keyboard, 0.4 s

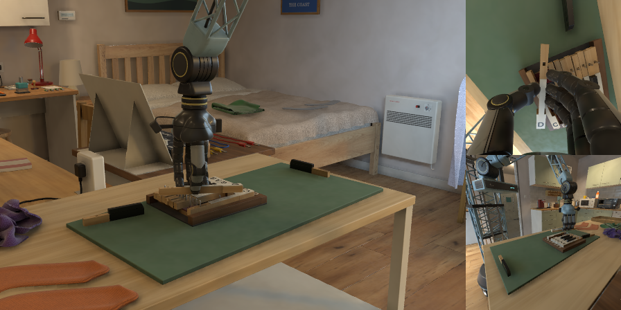R -95 377 1173, -3 100 -4, -26 3 97, 8, tips 0 -18 176, 30 14 178, 0 14 178, -30 14 179. Camera 473, 0 26 97, 100 0 0

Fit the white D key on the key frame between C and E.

> d29 f8 w30 k2 q20 x8
